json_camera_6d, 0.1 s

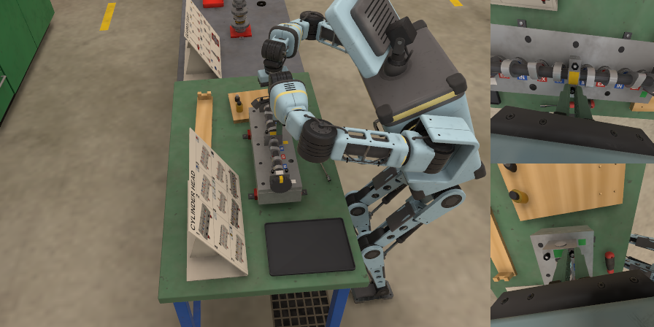R 110 -261 1709, 4 69 72, 97 -19 12, 10. L 123 -121 1574, 3 69 72, 6 -72 69, 10. Base. Camera 1229, -4 -69 -72
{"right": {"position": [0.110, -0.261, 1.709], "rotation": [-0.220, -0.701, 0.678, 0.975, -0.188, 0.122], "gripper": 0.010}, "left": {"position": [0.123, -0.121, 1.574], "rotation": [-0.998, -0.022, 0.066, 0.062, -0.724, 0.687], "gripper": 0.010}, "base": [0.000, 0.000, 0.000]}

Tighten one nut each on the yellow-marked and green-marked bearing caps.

{"right": {"position": [0.111, -0.262, 1.708], "rotation": [-0.214, -0.702, 0.679, 0.976, -0.183, 0.118], "gripper": 0.000}, "left": {"position": [0.123, -0.121, 1.574], "rotation": [-0.997, -0.030, 0.074, 0.072, -0.724, 0.686], "gripper": 0.000}, "base": [0.000, 0.000, 0.000]}
